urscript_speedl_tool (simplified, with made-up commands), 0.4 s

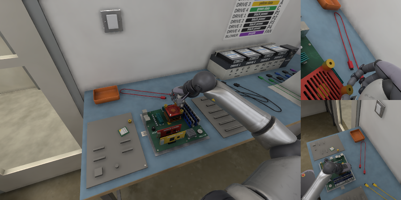R 116 419 437, 0 100 0, -42 0 91, 8, tips 14 24 90, 17 52 92, 5 37 53, -9 36 47. Base. Head -30 42. Camera 478, 0 67 74, 100 0 0

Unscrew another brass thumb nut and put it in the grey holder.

speedl(in_tool([0.000, -0.007, 0.001, 0.00, 0.00, 1.94]), a=5)
rq_move(219)
set_thumb([0.000, 0.002, 0.000])
set_index([-0.005, 0.008, 0.001])
set_middle([0.000, -0.003, 0.016])
set_ring([0.000, -0.005, 0.017])
set_base([0.000, 0.000, 0.000])
set_head([0.00, 0.00])
